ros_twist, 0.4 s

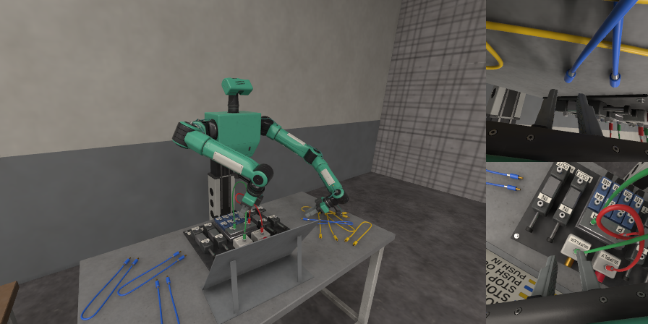R 632 -302 230, -44 -11 -89, -57 80 18, 28. L 580 185 47, -58 -52 -63, 67 -74 0, 28. Base. Camera 1347 -788 706, -79 53 -29, 56 83 1

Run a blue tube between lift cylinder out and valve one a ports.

right_twist: {linear: {x: 0.000, y: 0.000, z: 0.000}, angular: {x: 0.00, y: 0.00, z: 0.00}}
right_gripper: {position: 0.028}
left_twist: {linear: {x: -0.003, y: -0.004, z: -0.067}, angular: {x: 0.01, y: -0.01, z: -0.09}}
left_gripper: {position: 0.028}
cmd_vel: {linear: {x: 0.000, y: 0.000}, angular: {z: 0.000}}
